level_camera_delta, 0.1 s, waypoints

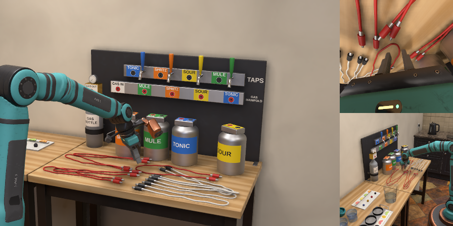R -125 666 1830, 31 94 14, -42 0 91, 30. Camera 1493, 1 24 97, 100 -3 0

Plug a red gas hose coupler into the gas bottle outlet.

R493455496
